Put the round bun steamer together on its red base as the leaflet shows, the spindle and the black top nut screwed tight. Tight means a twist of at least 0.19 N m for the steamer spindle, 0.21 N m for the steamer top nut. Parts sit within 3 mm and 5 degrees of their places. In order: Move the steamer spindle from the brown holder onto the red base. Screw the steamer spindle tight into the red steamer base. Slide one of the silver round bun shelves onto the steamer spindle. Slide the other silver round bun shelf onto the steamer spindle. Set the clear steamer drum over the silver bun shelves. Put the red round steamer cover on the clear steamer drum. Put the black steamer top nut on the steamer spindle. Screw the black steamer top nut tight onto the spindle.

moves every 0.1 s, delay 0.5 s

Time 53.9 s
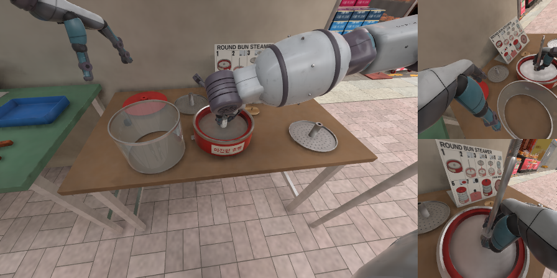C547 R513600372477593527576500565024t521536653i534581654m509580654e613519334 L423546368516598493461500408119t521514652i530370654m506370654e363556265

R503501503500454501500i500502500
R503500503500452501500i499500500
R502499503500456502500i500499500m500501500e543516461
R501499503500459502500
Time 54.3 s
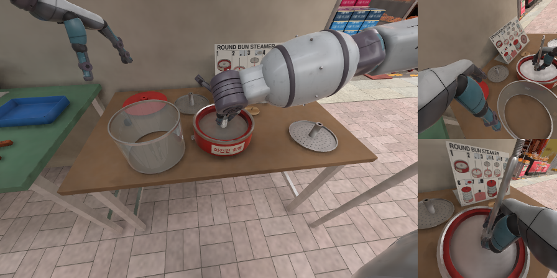C547 R513600372474594524567500574027t521534653i534582654m509581654e617519332 L423546368516598493461500408119t521514652i530370654m506370654e363556264

R501500503500464502500t501499500i500501500
R500498503500469502500i500501500
R500499502499473502500
R499499503499473502500
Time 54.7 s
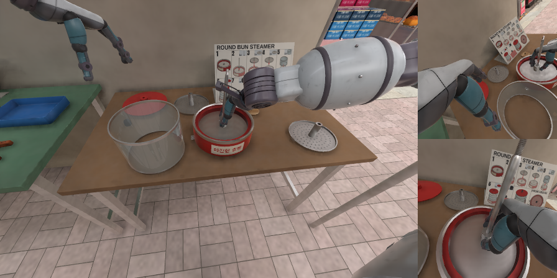C547 R513601373467594504513500599032t521532653i533584654m509584654e635523318 L423546368516599493461500408119t521514652i530370654m506370654e362556265

R499500503500473502500
R499500503500474501500
R499500503500474501500
R498499503499474501500e491509512
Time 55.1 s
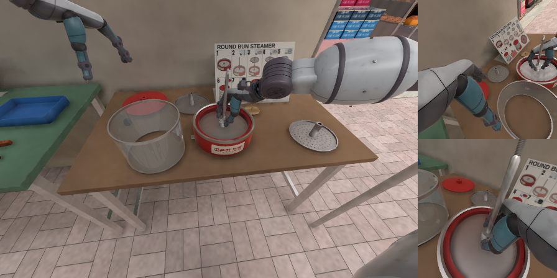C547 R513600373468594488465500594033t521531653i533584654m509585655e644525309 L423545368516598493461500408119t521514652i530370654m506370654e362556265

R499499503499473501500
R498500502499469500500
R497499502499465500500e475508525 Le500501500
R496499501499461501500
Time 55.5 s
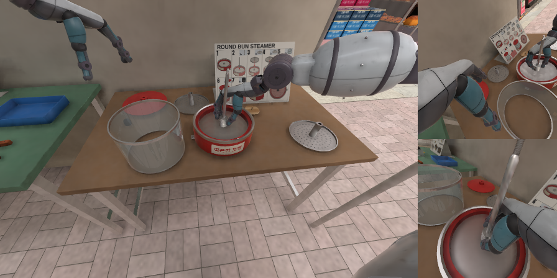C547 R513600373474594477434500575033t521531653i533584654m509585655e643523310 L423545368516599493461500408119t521514652i530370654m506370654e363556265

R496500501499454501500
R495500502499449500500
R495500501499454499500
R496500500499465499500
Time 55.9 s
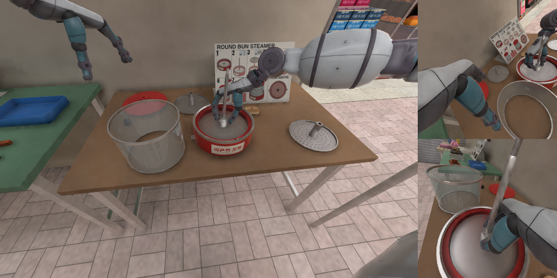C547 R513600374485594469410500543033t521531653i533584654m509585655e638526316 L423545368516599493461500408119t521514652i530370654m506370654e362556265

R498499499499480499500
R500499499
hold
hold
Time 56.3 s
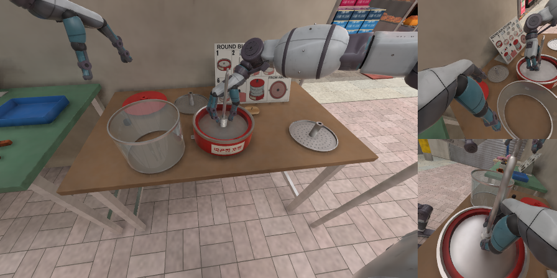C547 R513600374506594466402499481034t521531653i533585654m509585655e622528330 L424545368516599493461500408119t521514652i530370654m506370654e362556265

Ri500501500
Rt500504500i500498500m500496500
R500500500500501500500t500505500i500496500m500495500
Rm500495500
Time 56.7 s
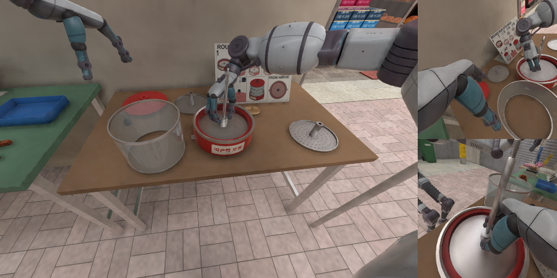C547 R512600374514594468409499457034t521531653i533585654m509585655e611528337 L423545368516598493461500408119t521514652i530370654m506370654e363556265

R500500500500502500500t500499500i500496500m500495500
R500500500500503500500t500500499i500501500m500499500
R501500500500505500500t501512497i499496499m499494498
R502500500500514500500t503526492i499490497m499490495
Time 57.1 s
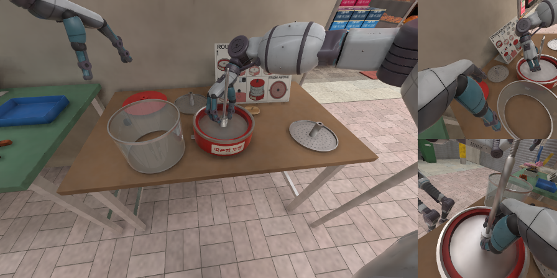C547 R512600374515593468409500458031t522533653i533584654m509583655e611528337 L424545368516598493461500408119t521514652i530370654m506370654e363556265

R503500500500525500500t504534489i498485496m499485493e528503484
R504500499500539500500t504532489
R504500499501549500500t504528491i498487496
R504500498501548500500t505531489i498486495m499484493
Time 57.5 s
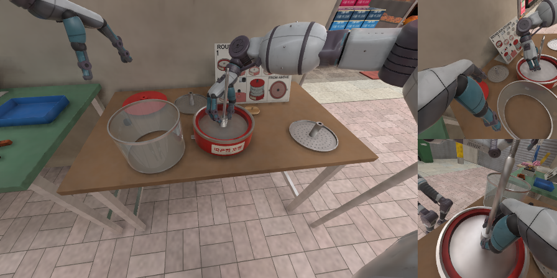C547 R512600374514593467408500461027t521533653i533581654m509580655e611528336 L424545368516598493461500408119t521514652i530370654m506370654e363556265

R503501498501541501500
R502501498500537501500
R501501498500532501500e523496477
R501501498501526500500
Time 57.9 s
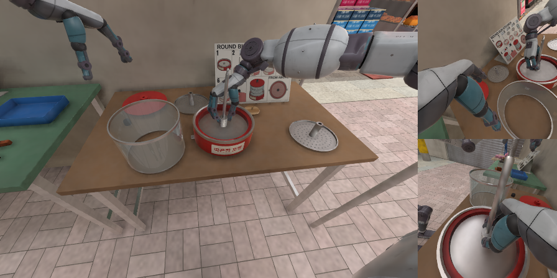C547 R513600374500593464400501500022t520537652i534580654m509579654e622529330 L423545368516598493461500408119t521514652i530370654m506370654e363556264

R500501498501523500500
R500501498501522500500
R500501498500522500500
R500501498500521499500e506501494
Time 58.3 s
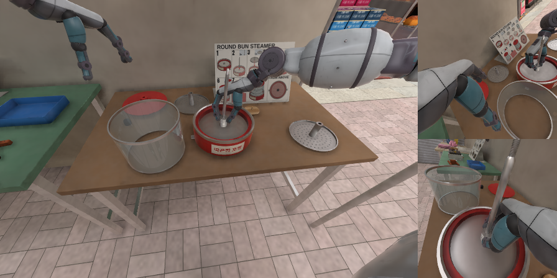C547 R513600374481593470416500555022t520537653i534579654m509579654e638526316 L423545368516598493461500408119t521514652i530370654m506370654e363556265

R500501498500521499500
R500502498500522499500
R500501498500522500500
R499501498501522500500
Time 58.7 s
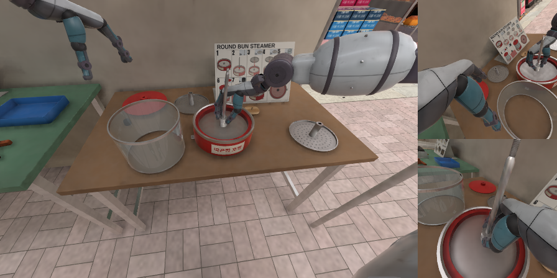C547 R514599373472593478438500579022t520537652i534579654m509579654e643524310 L423545368516598493461500408119t521514652i530370654m506370654e363556265

R499501499501522499500t508530489
R500501499500522499500
R500501499500522499500e489498512
R500501499500522499500
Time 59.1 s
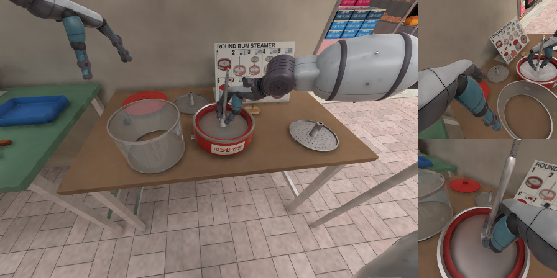C547 R514599373467593487464500593022t519538652i534579654m509580654e645524308 L424545368516598493461500408119t521514652i530370654m506370654e363556265

R500501499500518499500t511530489i497486495m499482492
R500500501500494500500
hold
R501500501
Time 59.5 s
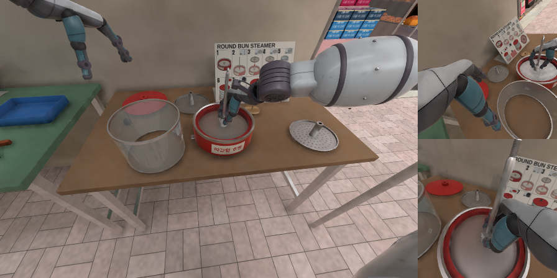C547 R513599372464593496489500599021t518538652i534579654m509580655e643524310 L424545368516598493461500408119t521514652i530370654m506370654e363556265

hold
hold
R499500499500509500500
R499500499500517500500
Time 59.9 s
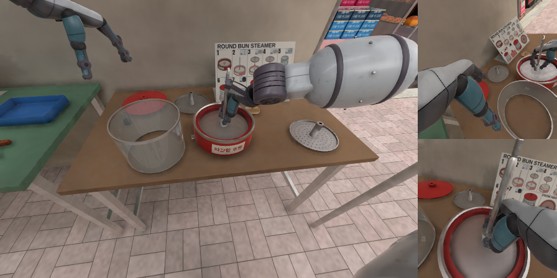C547 R514599372464593500500500600022t519538652i534580654m509580654e641523313 L424545368516598493461500408119t521514652i530370654m506370654e363556265

R499500498500521500500
R500500499500521500500t511530489i497485495
R500500499500517500500
R501500500500496500500t514529490
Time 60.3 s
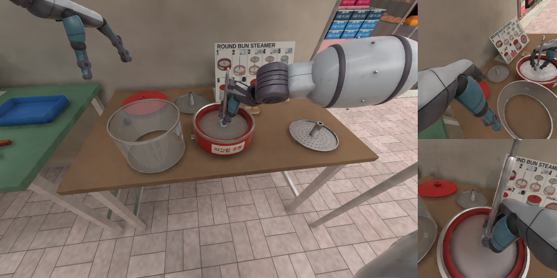C547 R514599372464593500499500600022t520538652i534580654m509580654e642523312 L424545368516598493461500408119t521514652i530370654m506370654e363556265

hold
hold
hold
R500500500
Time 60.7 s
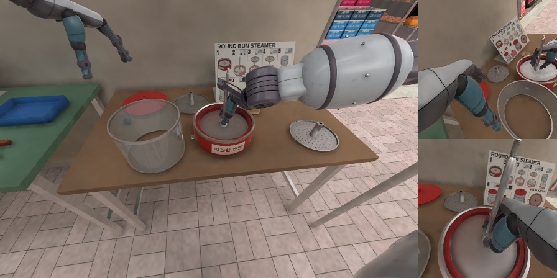C547 R513599372465593510526500597021t516539652i534579654m509581655e637521317 L424545368516598493461500408119t521514652i530370654m506370654e363556265

Rt509521494i498489497m499487495
Rt503506499i499497499m500496499
R500499500t500499500i500501500m500501500
hold
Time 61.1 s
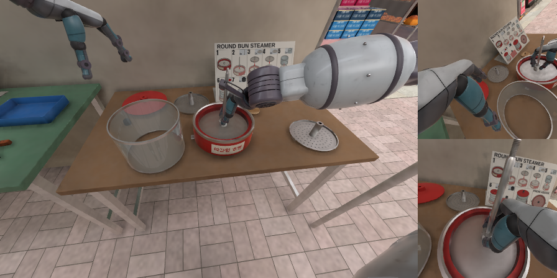C547 R513599372464593507518500598022t519538652i533580654m509580654e637521316 L424545368516599493461500408119t521514652i530370654m506370654e362556265

Rt501500500i500501500m500501500
R500499500t501500500
R500498500t501497500i500503500m500503500
R502495499t502492500i500508500m500507499
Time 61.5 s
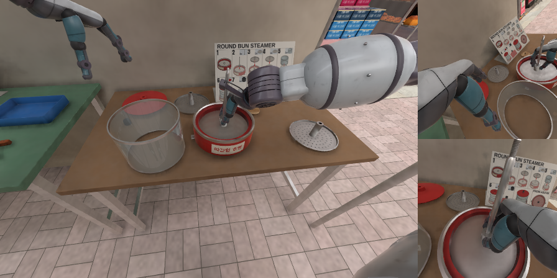C547 R513599372464593507518500598023t518537652i534580654m509581655e638521316 L424545368516598493461500408119t521514652i530370654m506370654e363556265

R503492499t503488500i500511500m500509499
R506489499t502491501i500507500
R508486499t501496500i500502500m500503500
R512483498500499500500t500499500
R515480498
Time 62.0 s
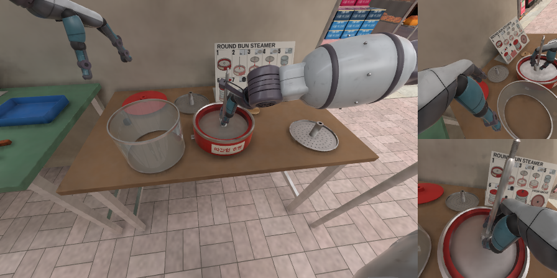C547 R513598372464593507519500598028t519535653i534583654m509583655e637521316 L424545368516598493461500408119t521514652i530370654m506370654e363556265

R520479501500498501500
R521480507500497502500
R517482521500496503500
R509484534499495503500
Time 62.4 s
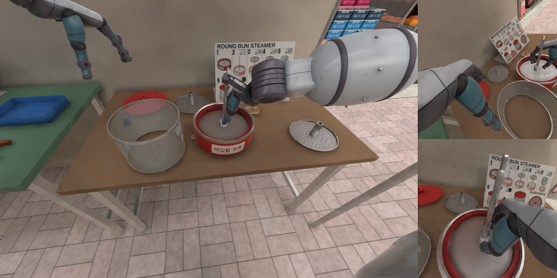C547 R516594372464593507519500598048t521524653i534592654m509592654e640521313 L424545368516598493461500408119t521514652i530370654m506370654e363556265

R499488545499495504500e494496507
R490491549500495504500e485493517
R481496549501495504500e478489524
R472499547501494504500e472487529
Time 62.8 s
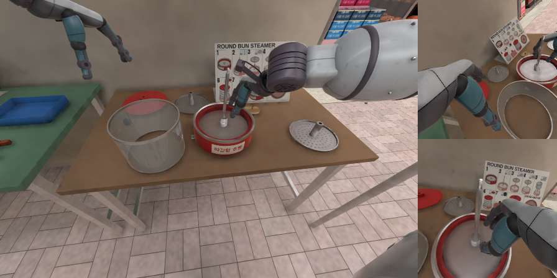C547 R523586372463593507517500599047t521524653i534591654m509592654e648523305 L424545368516598493461500408119t521514652i530370654m506370654e363556265

R465504544501494504500
R461506542501495505500
R459508539501495505500
R458508537501495505500
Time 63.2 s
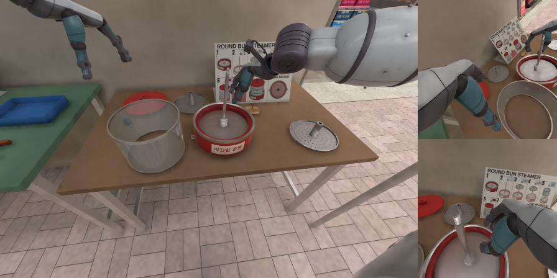C547 R523581388458591503510501600047t521524653i534591654m509592654e646522306 L424545368516599493461500408119t521514652i530370654m506370654e363556265

R457509535501494504500e458502531
R457511535501494504500
R458514534501495504500
R461514532500496505500
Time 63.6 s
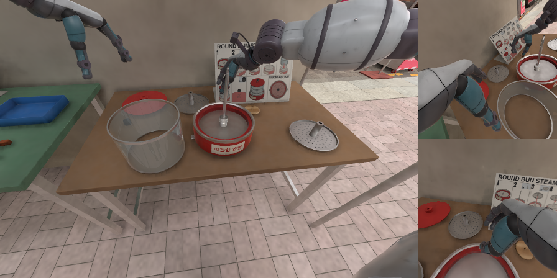C547 R510581406453588499501502600047t521524653i534591654m509592654e633516319 L424545368516599493461500408119t521514652i530370654m506370654e363556265

R466515526500496504500
R474516521501497503500
R482517514
R490515508
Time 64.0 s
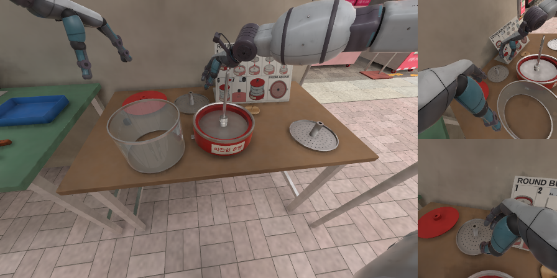C547 R493584421449586495492501600047t521524653i534591654m509592654e616515331 L424545368516599493461500408119t521514652i530370654m506370654e363556265

R495509503
hold
hold
R500501499
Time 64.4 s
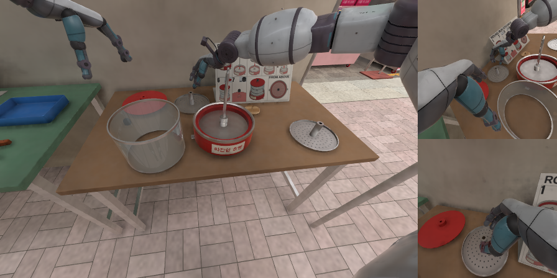C547 R479590432445583491485501599047t521524653i534591654m509592654e601518340 L424545368516599493461500408119t521514652i530370654m506370654e363556265

R498506499t500503500i500497500m500497500
R497512499t500504500i500495500m500496500
R497519499m500496500
R498523499t500503500i500497500m500496500
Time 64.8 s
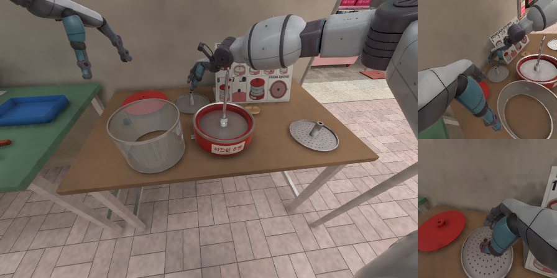C547 R476594434445583492486500599047t521524653i534591654m509592654e597520342 L424544368516598493461500408119t521514652i530370654m506370654e363556265

R499525499t500502500m500499500e497514503
R499522499t501511498i499495499m500495499
R500517500t500501500i500499500m500499500
R500512500t500503500i500498500m500498500
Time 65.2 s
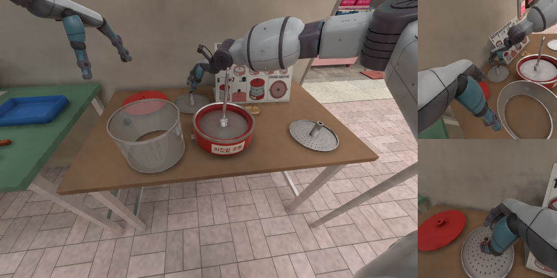C547 R476596434445583492486500599042t521526653i534589654m509589654e597521342 L424544368516598493461500408119t521514652i530370654m506370654e363556265

R500507500t500496502i500502501m500502501
Rt500498501
hold
Rt500499500
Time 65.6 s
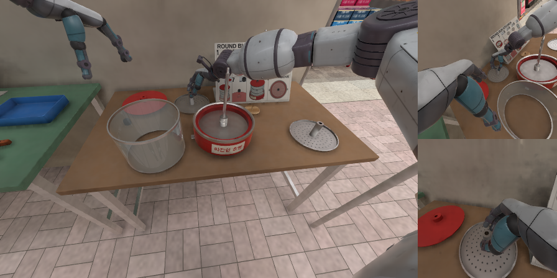C547 R475605433445583492486500599034t521531653i534585654m509586654e595526343 L424545368516598493461500408119t521514652i530370654m506370654e363556265

hold
R501500501t500505500i500496500m500496500
Rt500506500i500494500m500495500
Ri500494500m500495500
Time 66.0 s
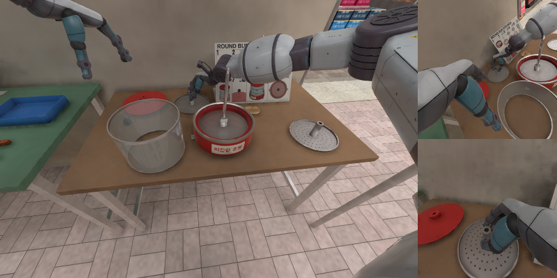C547 R475609433445583492486500599034t521531653i533585655m509586654e595527344 L424544368516598493461500408119t521514652i530370654m506370654e363556265

Rt500505500i500494500m500495500
Rt500504500i500494500m500495500
Rt500505500i500494500m500495500
Rt500499500i500499500m500495500
Rt500506498i500495498m500498499
Rt501517495i499490497m500494497
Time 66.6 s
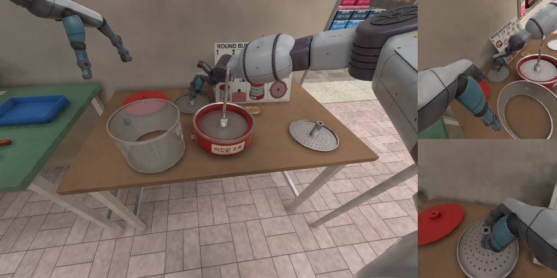C547 R475609433445583492486500599025t522536653i533580655m509581655e595527343 L424545368516598493461500408119t521514652i530370654m506370654e363556265

Rt503528491i498485495m499490495
Rt503531489i497484494m499488494
Rt504530489i497484494m499487494
Rt503524492i498486495m500490495
Rt503521493i498488496m500491496
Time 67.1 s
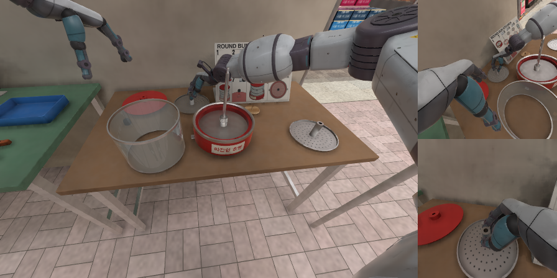C547 R475609433445583492486500599019t521537653i534576655m509576655e595527343 L424545368516598493461500408119t521514652i530370654m506370654e363556265

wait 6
R500494500
R500486499
R500475497t504523493i498487496m499490496
R501467494t505526491i497485495m499489495
R502460489t505528490i497484495m499488495
R503455485t505529489i497483494m499487494
R503451480500500499500e518480489
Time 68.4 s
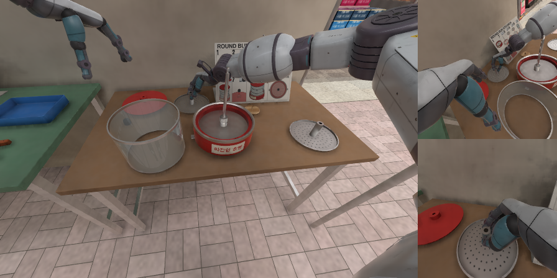C547 R475609433445583492486500599016t521539653i534576655m509576654e595527343 L424545368516598493461500408119t521514652i530370654m506370654e363556265

R504448477e519477487
R504447474500499499500e519477486
R504447472500499499500e519477485
R505448470500499498500e518479485
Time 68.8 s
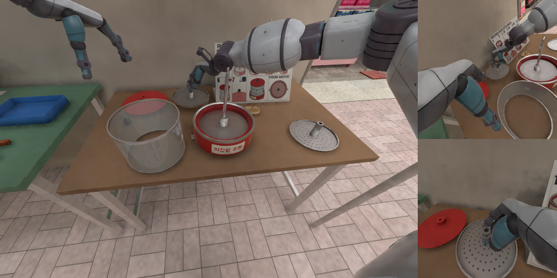C547 R476594430445583492486500599016t521540653i534576655m509576654e598521341 L424545368516598493461500408119t521514652i530370654m506370654e363556265

R505448470
R506449469
R509451468499500499500
R512453467500500498500
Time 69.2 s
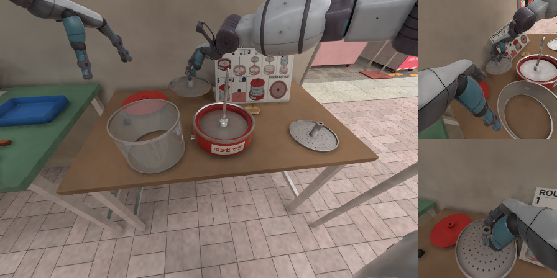C547 R477574421446584493486499599015t521540653i534576655m508575654e605512336 L424545368516598493461500408119t521514652i530370654m506370654e363556265

R515454466e522489481
R521458464
R527463463499499499500
R534471463499499498500
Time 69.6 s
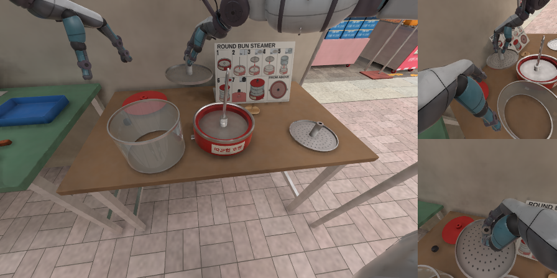C547 R479556411447584493486499599015t521540653i534576655m508575654e613504330 L424545368516598493461500408119t521514652i530370654m506370654e363556265

R539479464i497482493m500488495
R541489467
R540496471499499499500e534523475
R535502477
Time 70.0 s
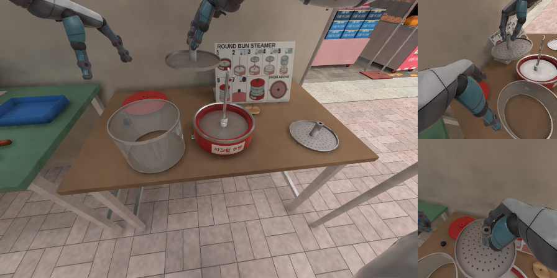C547 R487536395448585494487499599015t521540653i534576655m508575654e622498322 L424545368516598493461500408119t521514652i530370654m506370654e363556265

R529505481
R519508487
R512510491
R505507496
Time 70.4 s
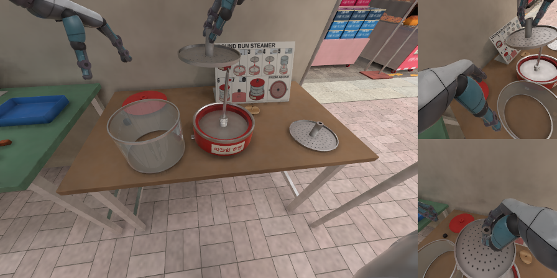C547 R502529381449586494486499599015t521540653i535576655m509575654e636501311 L424545368516598493461500408119t521514652i530370654m506370654e363556265

hold
hold
hold
Rt506529489i496482493
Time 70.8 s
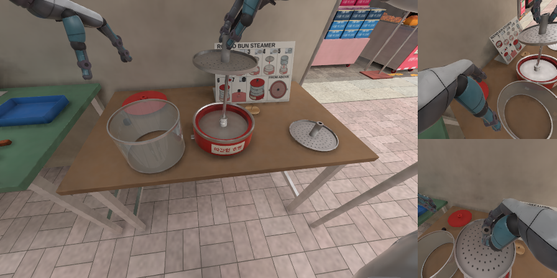C547 R513532374450586493486499599015t521540653i535576655m509575654e646510303 L424545368516598493461500408119t521514652i530370654m506370654e363556265

R501499500501500499500
R501500499502500498500
R502501498502500498500
R502501497502500497500
R502501498502500498500
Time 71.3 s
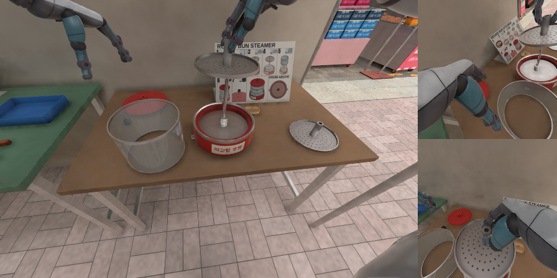C547 R513533373450586493486500599015t521540653i535576655m509575654e648511302 L424545368516598493461500408119t521514652i530370654m506370654e363556265

R500502498
R500505499
R500505500
R501505501
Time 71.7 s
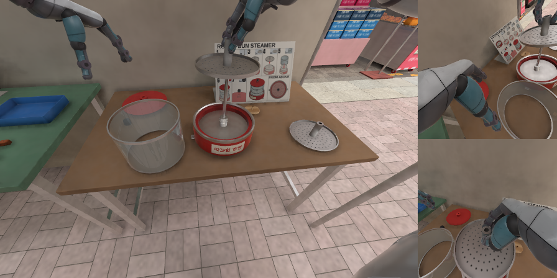C547 R514533373452587494486498599015t522540653i534576655m509575654e648511301 L424545368516598493461500408119t521514652i530370654m506370654e363556265

R500505500
hold
R500501499
hold
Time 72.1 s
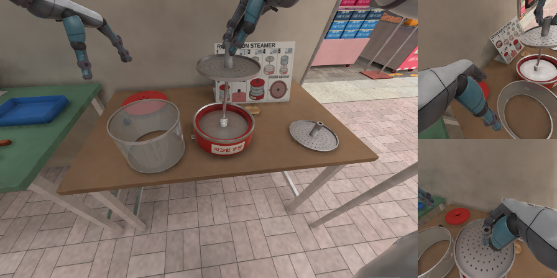C547 R514535373453588496486497599015t522540653i534576655m509575654e648511301 L424545368516598493461500408119t521514652i530370654m506370654e363556265

hold
R500503500
R500508500
R500514500
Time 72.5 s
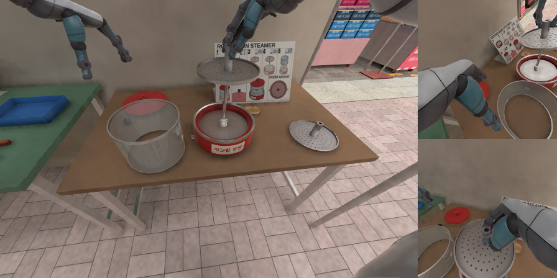C547 R514537373453588496486497599015t522540653i534576655m509575654e648512301 L424545368516598493461500408119t521514652i530370654m506370654e363556265

R500519500
R500525500
R500529500
R500533500
R500538499e503514500
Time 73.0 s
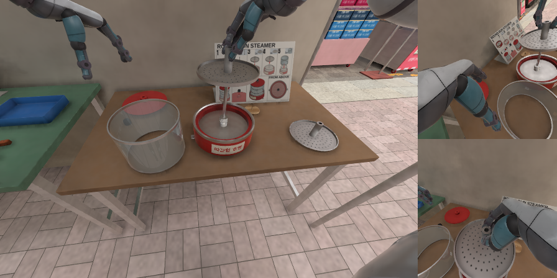C547 R514539373453588496486497599015t522540653i534576655m509575654e648512301 L424545368516598493461500408119t521514652i530370654m506370654e363556265

R500541499e502515501
R500540500
R500536500
R500534499
